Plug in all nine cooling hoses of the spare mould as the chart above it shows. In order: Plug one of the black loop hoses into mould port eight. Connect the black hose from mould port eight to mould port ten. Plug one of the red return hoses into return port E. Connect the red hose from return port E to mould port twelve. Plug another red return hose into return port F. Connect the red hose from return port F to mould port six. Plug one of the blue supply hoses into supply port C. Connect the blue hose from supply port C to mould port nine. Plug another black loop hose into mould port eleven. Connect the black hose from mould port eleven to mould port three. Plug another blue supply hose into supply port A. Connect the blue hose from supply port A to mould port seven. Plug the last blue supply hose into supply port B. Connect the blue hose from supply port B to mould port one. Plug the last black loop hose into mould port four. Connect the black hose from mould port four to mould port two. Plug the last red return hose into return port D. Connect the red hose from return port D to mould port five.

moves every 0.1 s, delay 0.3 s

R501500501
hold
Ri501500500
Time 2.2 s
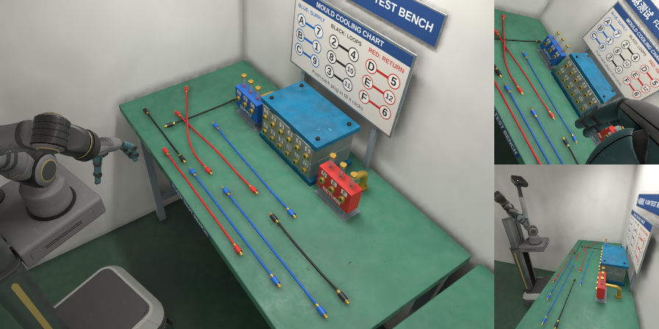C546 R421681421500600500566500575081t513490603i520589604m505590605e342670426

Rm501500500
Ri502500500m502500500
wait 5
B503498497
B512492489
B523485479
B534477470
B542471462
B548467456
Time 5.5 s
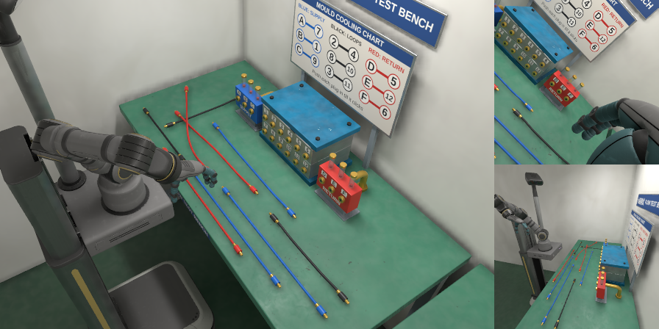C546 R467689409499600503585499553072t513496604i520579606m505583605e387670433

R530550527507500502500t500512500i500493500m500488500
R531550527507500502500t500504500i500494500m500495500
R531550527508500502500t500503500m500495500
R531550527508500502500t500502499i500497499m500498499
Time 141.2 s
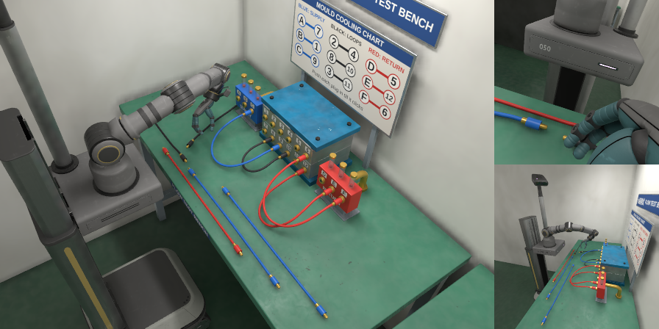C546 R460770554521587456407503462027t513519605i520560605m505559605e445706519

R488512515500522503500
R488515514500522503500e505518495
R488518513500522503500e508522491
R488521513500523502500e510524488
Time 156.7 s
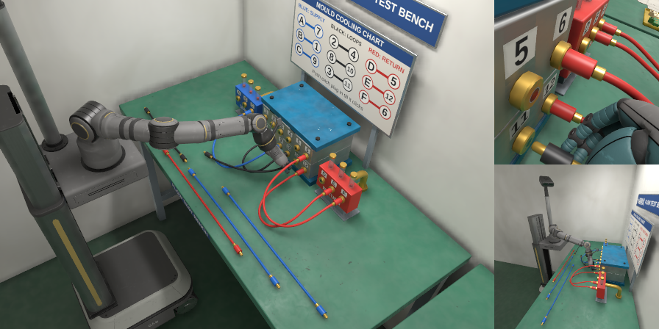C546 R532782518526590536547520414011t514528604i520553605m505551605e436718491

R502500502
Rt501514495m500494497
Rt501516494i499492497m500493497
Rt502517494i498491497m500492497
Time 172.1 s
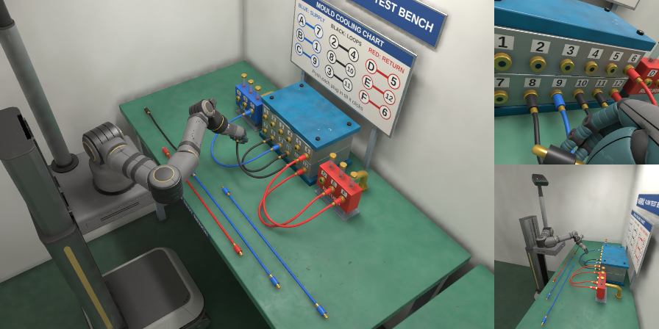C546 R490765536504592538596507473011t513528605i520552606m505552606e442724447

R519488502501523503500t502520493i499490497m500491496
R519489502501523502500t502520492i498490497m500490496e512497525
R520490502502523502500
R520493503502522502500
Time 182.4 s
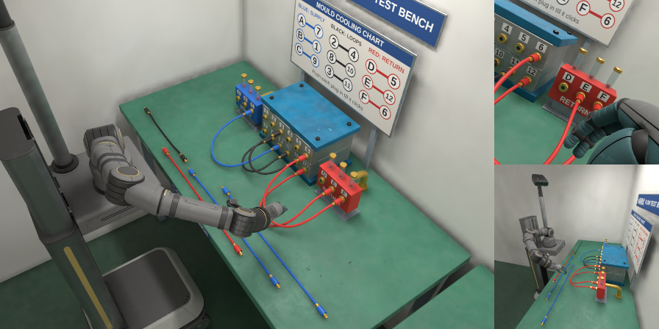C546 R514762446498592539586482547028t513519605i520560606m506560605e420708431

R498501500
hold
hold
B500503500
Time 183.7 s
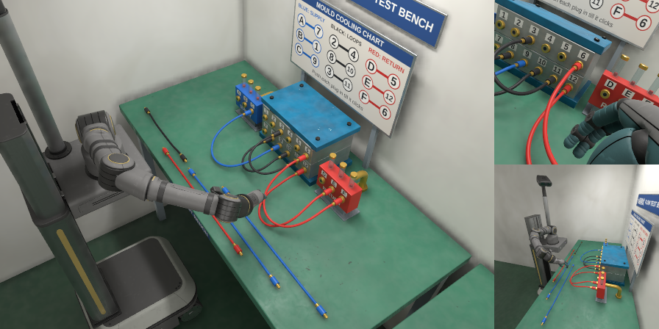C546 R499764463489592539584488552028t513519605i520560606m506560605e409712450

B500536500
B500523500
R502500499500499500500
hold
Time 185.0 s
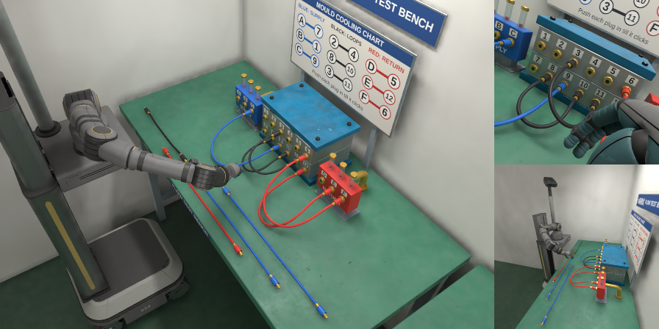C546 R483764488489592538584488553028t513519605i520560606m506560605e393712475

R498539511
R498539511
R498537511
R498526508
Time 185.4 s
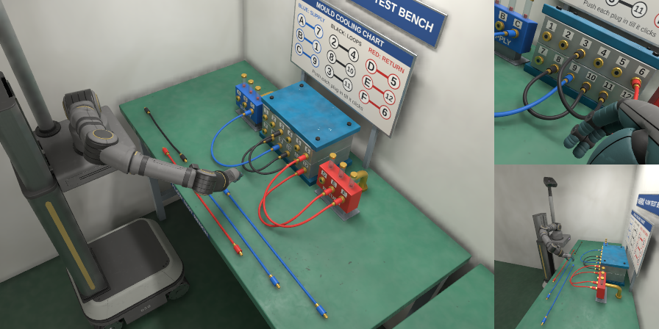C546 R482774491489592538584488553028t513519605i520560606m506560605e393715474

hold
hold
hold
hold
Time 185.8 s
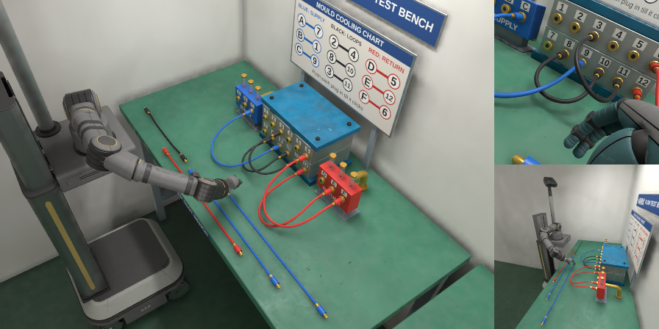C546 R482785494489592539584488553028t513519605i520560606m506560605e394721474

R499510505
R498521509500501501500
R497525511
R497522510
R498513506
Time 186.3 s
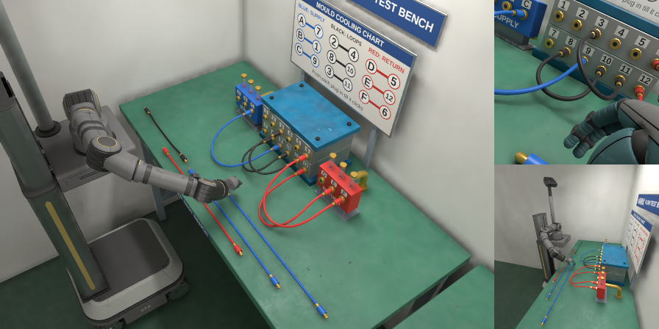C546 R481788495489592538584488553028t513519605i520560606m506560605e394721474

hold
hold
Rt500502500i500496500m500498500
Rt499507500i500494500m500492500
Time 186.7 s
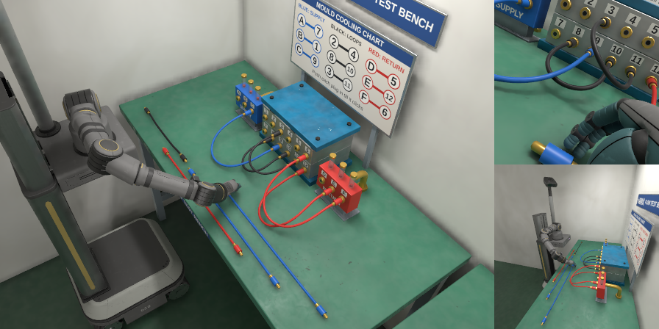C546 R480794497489592539584488552027t513520604i520560606m506560605e394724474

Rt499510500i500494499m500489500
Rt499504500i500494500m500495500
Rt499504500i500494500m499495500
Rt499501500i500500499m499499500
Rt500508497i499498498m499496498
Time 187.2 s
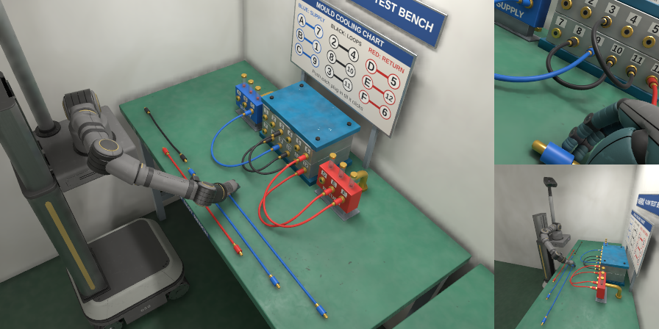C546 R480794497489592538584489552016t514525604i520555606m506553605e394724474

Rt501516495i499495498m500493497
Rt501519493i499492498m500491496
Ri499491498
Ri499490497
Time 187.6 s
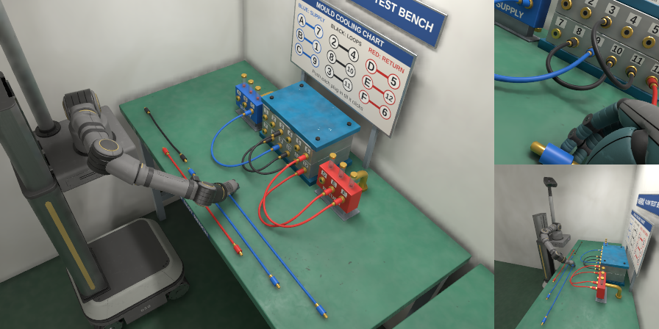C546 R480794497489592538584488552013t514526605i520553605m505551605e394724474

hold
hold
R500492501500501500500
R500481502499502500500
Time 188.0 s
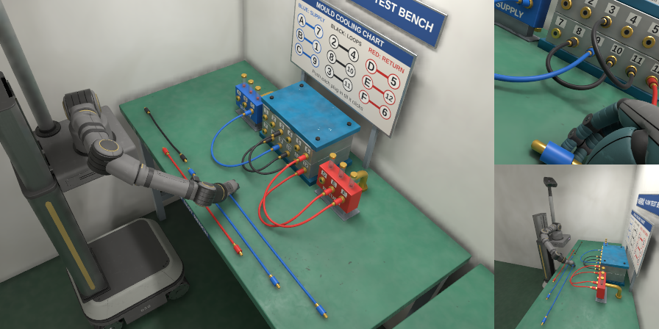C546 R480794497489592539584488552011t514528604i520553605m506551605e394725474

R497472508499505501500t501514495i498492497m499493497e487476495
R492469517499508502500t500511497i498494498m499494498e482469494
R485475532499512502500t501512496i498493498
R480481543499515502500t501515495i499492497m500493497
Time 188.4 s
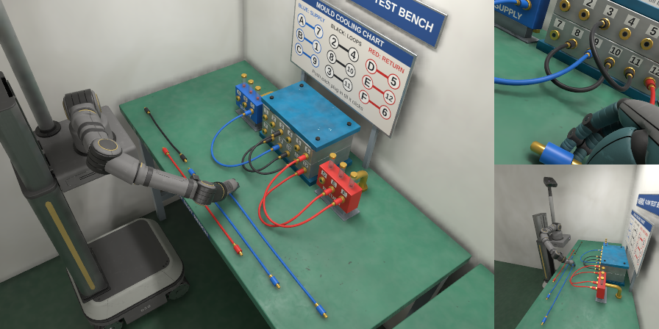C546 R480792498490592539585488551011t514528604i521552605m506551605e393723474

R475489552499517503500t502517494i499491497m500492496
R472493556499518504500t502518493
R471495558499519504500
R471495559500519504500
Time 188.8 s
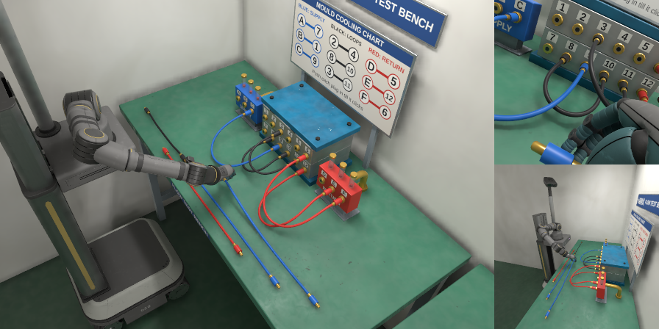C546 R476783507493592538591491540011t513528604i520552605m505550605e386710472

R471495559500519504500
R471495558500519504500
R472495557499519504500
R472495557499519504500
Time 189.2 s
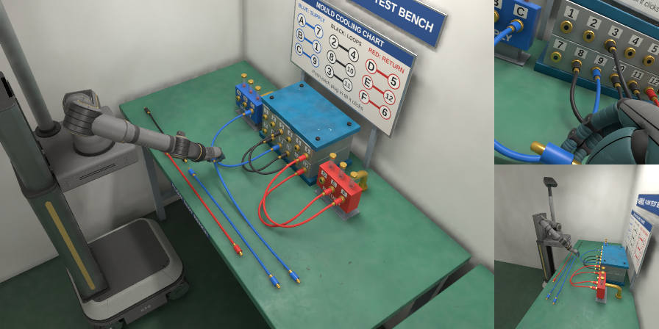C546 R468780525497593538598495520011t513528604i520552605m506550605e386690481

R473494557500519504500
R473494556500519504500e504477565
R473494556500519504500e501485558
R472495557500519504500e501492550
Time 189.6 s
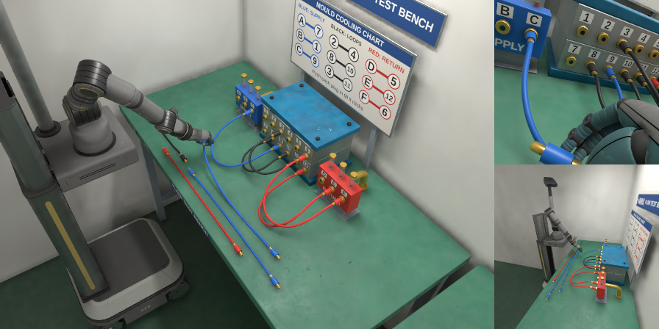C546 R456779549502593538600501493011t513528604i520552605m506550605e392672503

R471495557501519504500e504498542
R472495557501519504500e509504535
R478494555501520504500e515510530
R486492552502521504500e520515527
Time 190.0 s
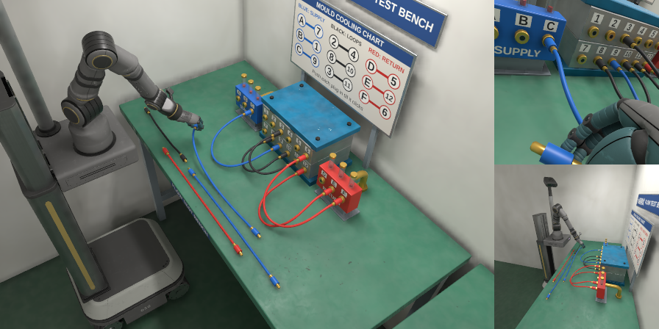C546 R447776569507592537595505469011t513528604i520552605m506550605e394666525

R501490544502522504500
R517488534502522504500
R535487522502521504500
R549485513503521504500
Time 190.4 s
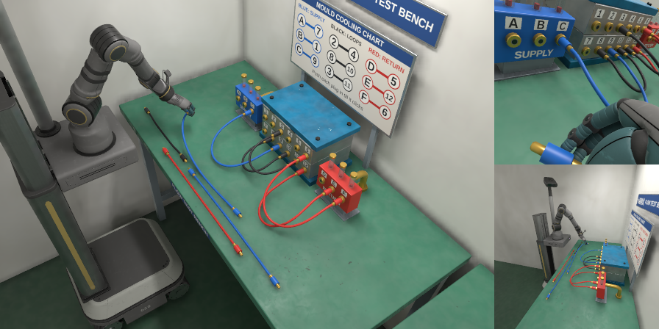C546 R440774587512592537586508450011t513528604i520552605m506550605e398669536

R555486506503519503500
R555490504503517502500
R550496502503515501500
R545503502502513501500
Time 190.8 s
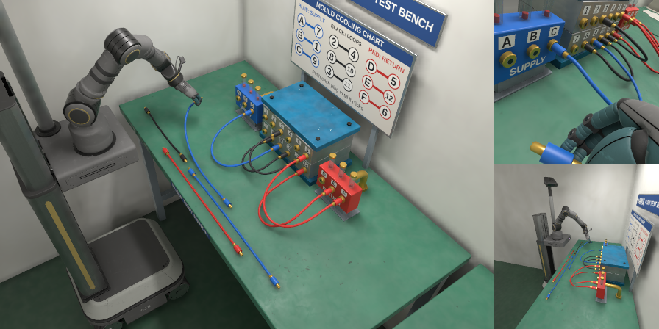C546 R450769599518592535566515427011t513528604i520552605m506550605e406675541

R537510502502510500500
R530516501501507500500
R522517501501505499500
R516515500501504499500
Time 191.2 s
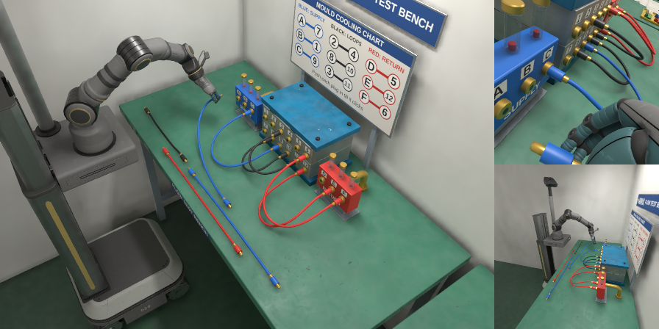C546 R468767600522592534550519415011t513528604i520552605m506550605e413683544

R509509501
Rt502511497i499493498m499494498
hold
hold
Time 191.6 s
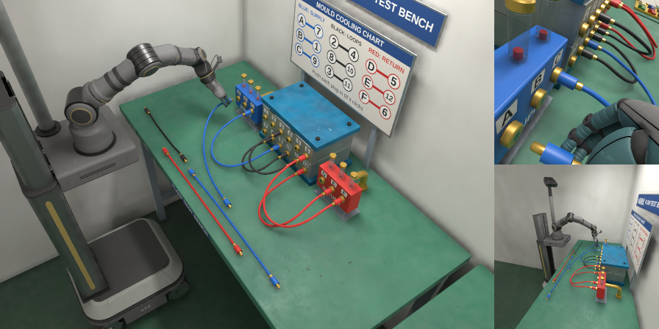C546 R477773601525591533543520412011t513528604i520552605m506550605e418690547

Rt502512496
hold
hold
hold
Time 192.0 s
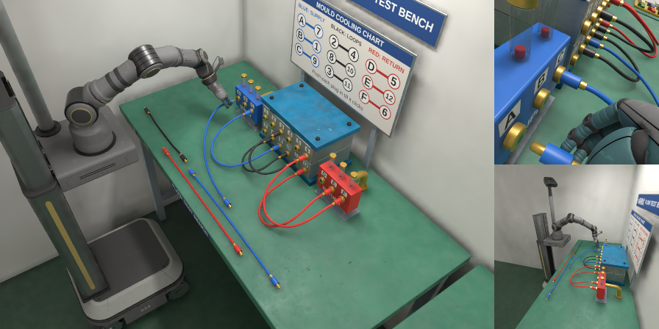C546 R478774601525591533543520412011t514527605i520552605m505550605e418691548

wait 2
R502498501499499501500
R505497502499498502500
R506497504
R506498504
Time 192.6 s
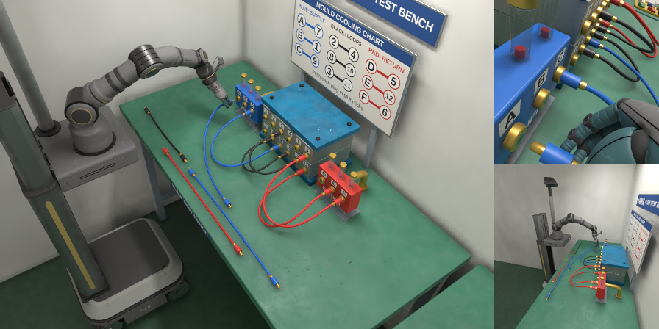C546 R478774601525591533543520412011t514527604i520552605m505550605e418691547

R506499504
R505500503
R504499502
R502499501
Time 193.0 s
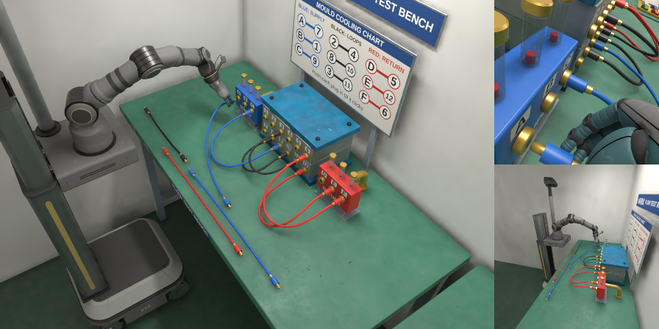C546 R480774602523592533544520412011t514527604i520552605m505550605e419693548

hold
Rt502514495i498492497m500494497
Rt503516494i498491497m500493497
R501500500500501500500t503521492i498489496m500491496
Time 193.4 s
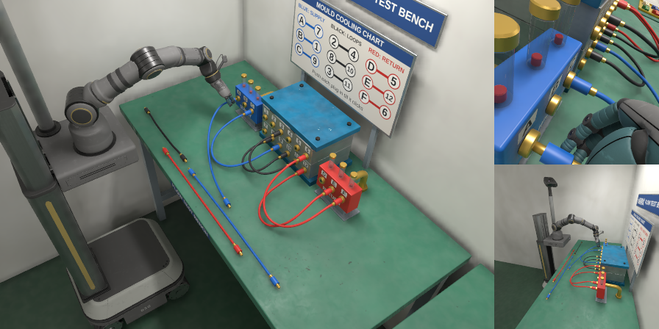C546 R481774603523592533544520412011t514527604i520552605m505550605e419694549

R503500501t504524490i498487495m499489495
R505500503t504525489
R506500504500501500500t504525489i498486495m499488494
R506500505
R507500506500501500500
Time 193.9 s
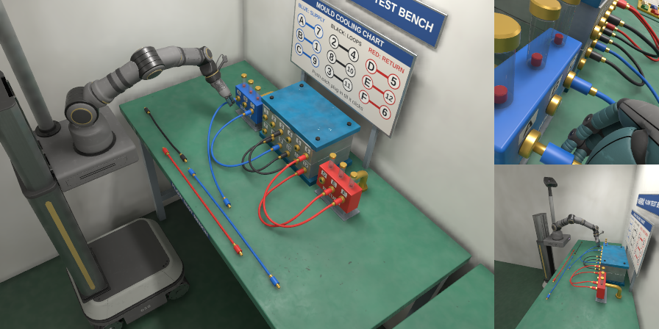C546 R481774603523592532543520412010t514528604i520552605m506550605e419694549

R507500506501501499500
R509500507501501499500
R509501508501501499500
R510500509t504525489i498487496m499487494
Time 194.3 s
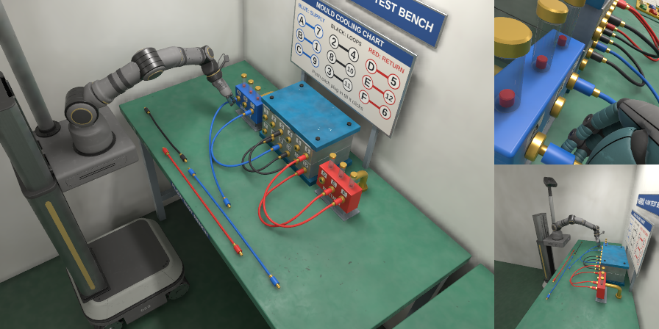C546 R483774604523592532542520411010t513528604i520552605m505550605e419696551

R507501508500501500500
hold
hold
R505501506
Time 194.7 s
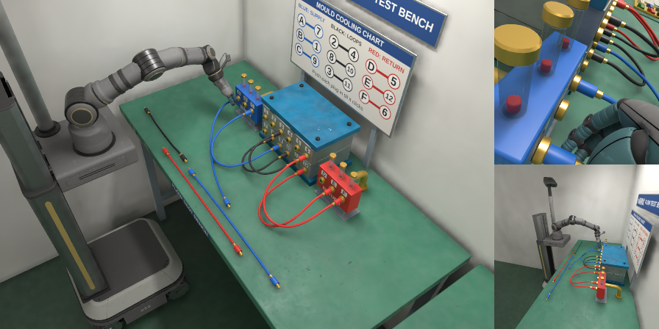C546 R484773605524592531540520411010t510529604i519553605m504551605e420698552

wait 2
R502500502
R499500498500500500500
R498500497
R498499497t504518493i499490496m501488495
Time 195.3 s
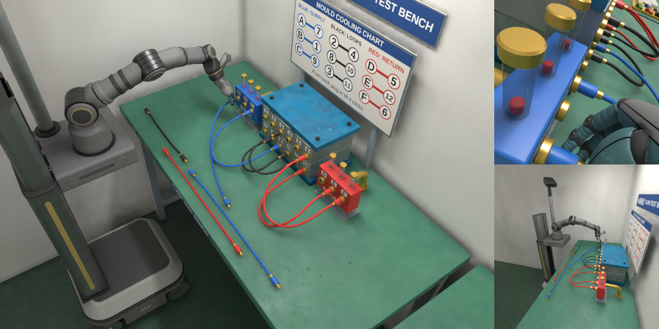C546 R484773605524592530539519410010t509530603i519553606m502552606e420699553

R498499498t500507498i500497499m500496499
R498499498500500501500t499500500i500501500m499501500
Rt499500499i499502500m499502499
R499500499t499499499i499502500m499502499
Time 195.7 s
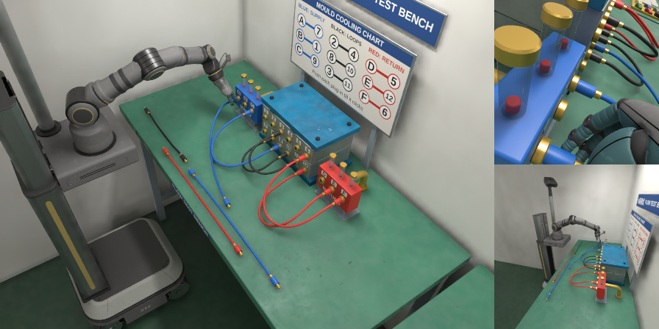C546 R484773605524592530539519410010t511529604i519552605m503551606e420697552

Rt499499499i499503500m500502500
Rt500494500i500505500m500506500
Rt501492501m502505500
Rt502494501i501503500
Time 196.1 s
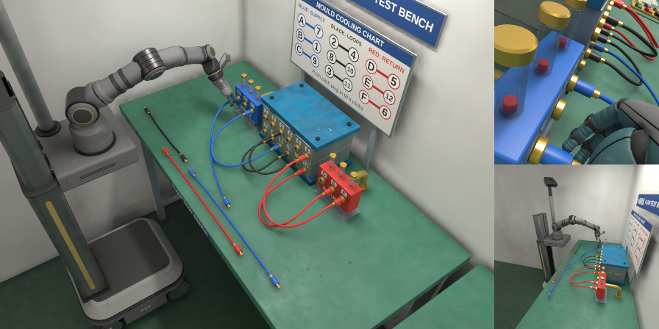C546 R484773604524592530539520410015t510527604i519555606m502554605e419697552

Ri501501500m502501500
R499497499t502499500m502500500
R496483494
R491468488
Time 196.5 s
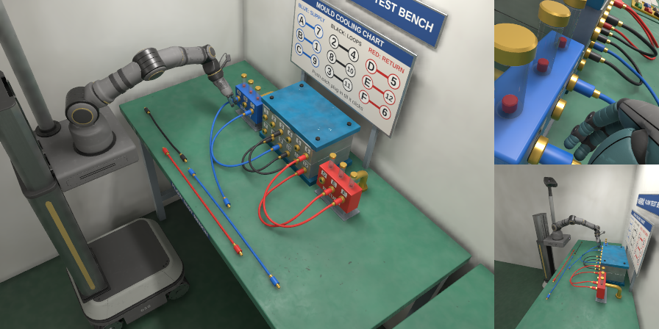C546 R483773604524592530539520410026t511520604i519560606m504559606e419697552

R482462482
R473466478e484465473
R466476475
R463485474
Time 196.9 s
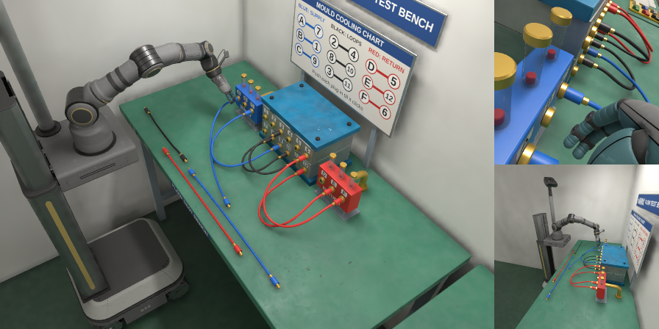C546 R481766602524592531539520410027t513520604i520560606m505559606e418693550

R473493481
hold
R497500497
hold
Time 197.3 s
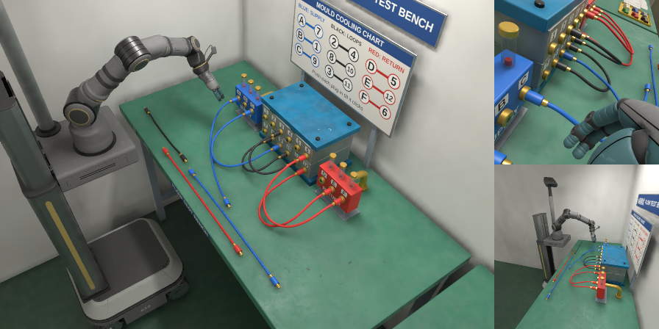C546 R469758594524592531539520410027t513520604i520560606m505559606e411680540

hold
B500499500
B500490500
B500475500
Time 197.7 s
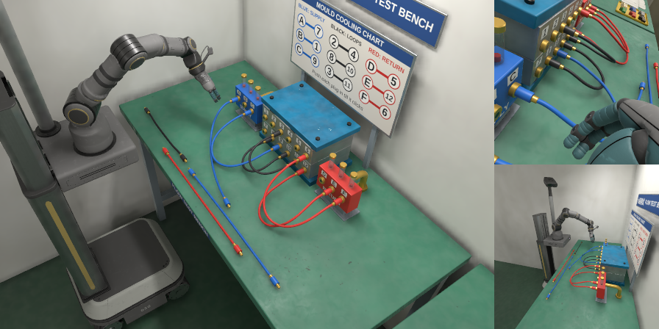C546 R468758592524592530539520410027t513520604i520560606m505559606e409677538

B499462501
B499456501
B500460500
B500472500
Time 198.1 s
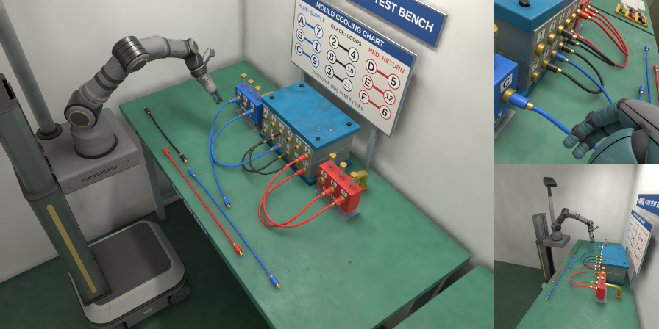C546 R471758587524592530539519410027t513520604i520560606m505559606e412678534

B500488500
hold
hold
hold
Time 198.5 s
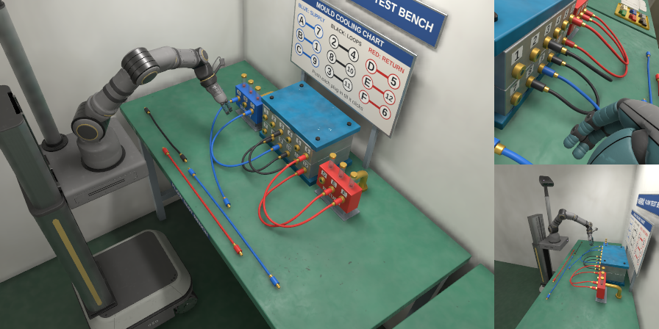C546 R479758574523592531539520410027t513520604i520560606m505559606e420678521

hold
hold
hold
R500504488499505499500
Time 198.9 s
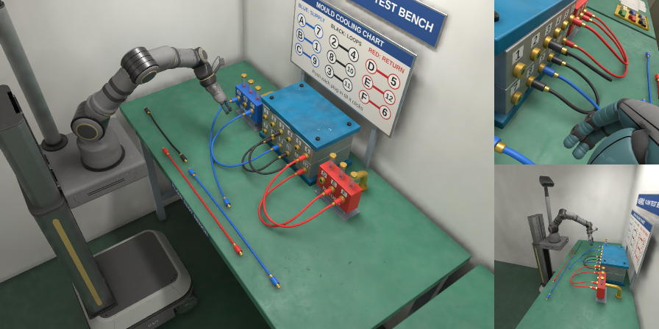C546 R479758574524592530539520410027t513520604i520560606m505559606e421678520

R499508475498511498500
R499511464497517497500
R499511460497521497500
R499509460496522497500
R499507461496522497500
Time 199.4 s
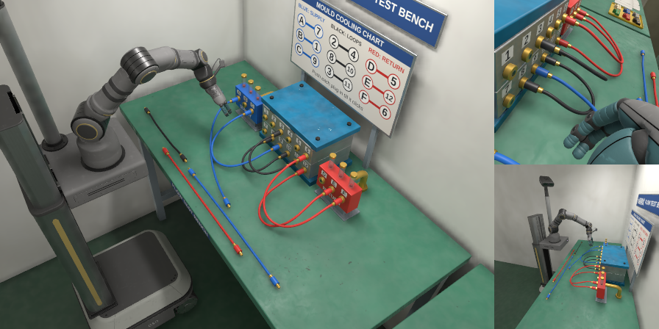C546 R479759570526592528534518408027t513520604i520560606m505559606e420677520

R499506462495522497500
R500505463495522498500
R500505464495523498500
R500505464495523498500
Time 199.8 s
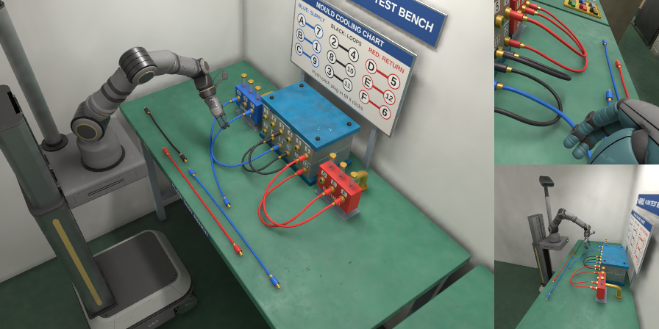C546 R478763558535592518513514402027t513520604i520560606m505559606e420676518

R500506465495522498500
R500507464495522499500
R500508465495522500500
R500508465495522500500
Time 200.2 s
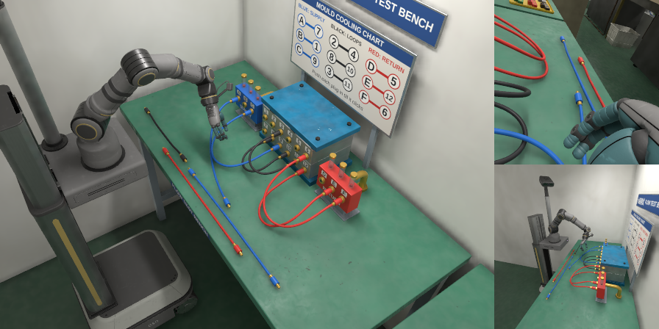C546 R478765542541591500482508402027t513520604i520560606m505559606e421678518

R501510465494522500500
R501511465494522500500
R501512465494523501500
R501513465495523501500
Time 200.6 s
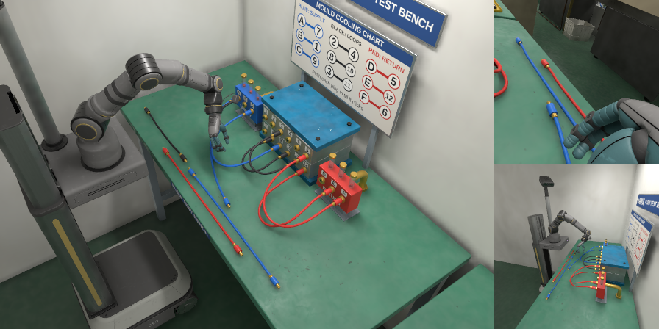C546 R478767530540591485459503409027t513520604i520560606m505559606e424681516

R501515464495522501500
R501518464495522501500
R501523464495522502500
R501528465495522502500
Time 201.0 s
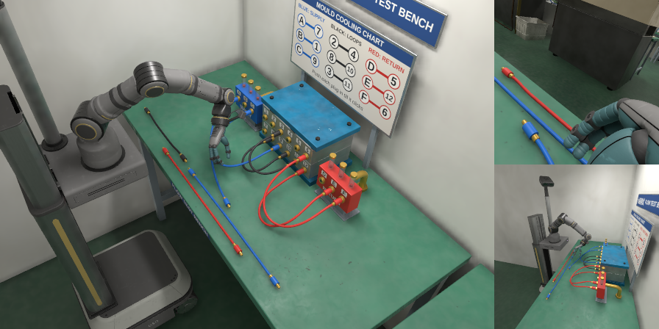C546 R478772515531589467432496427027t513520604i520560606m505559606e429687514

R501529469496519502500
R501525474497515502500
R501515484
R500507493
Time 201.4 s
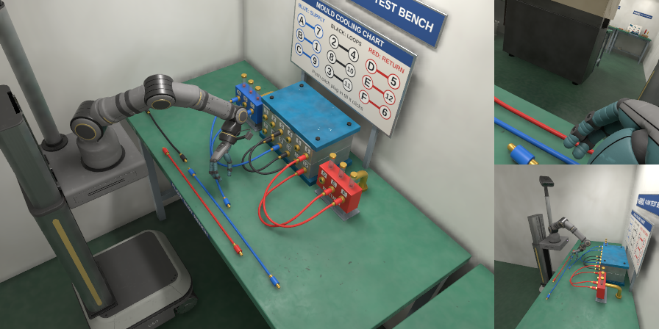C546 R478780502518587454415491449027t513520604i520560606m505559606e434697511

R500502499500501500500
R500500500
hold
R500501499
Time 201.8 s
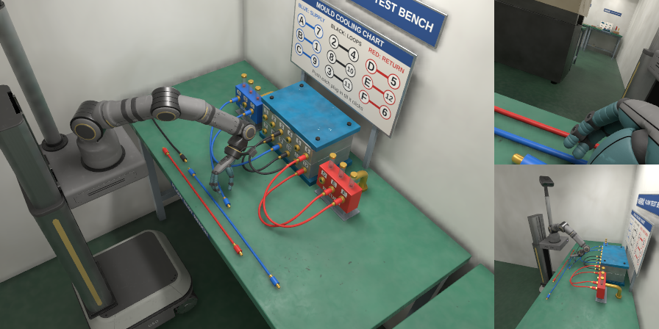C546 R478787495510586450409488461027t513520604i520560606m505559606e437705510

R501509494500499500500
R503517489501499500500
R503521487
R503519488501499500500
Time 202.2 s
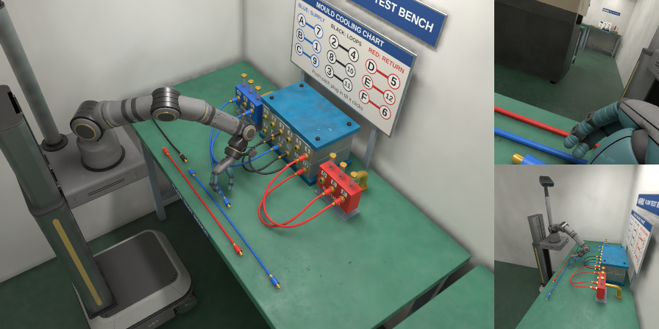C546 R478787495510586450409488461027t513520604i520560606m505559606e437705510

R502512493
hold
hold
Rt499501501i500496500m500497500
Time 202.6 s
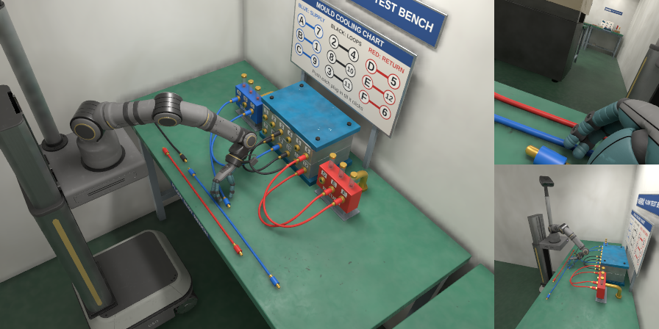C546 R479793491510587451409488460027t513520604i520560606m505559606e438709508

Rt499507501i500494500m500494500
Rt499509501i500494500
Rt499505500i500493500m500494500
Rt499505500i500494500m500494500
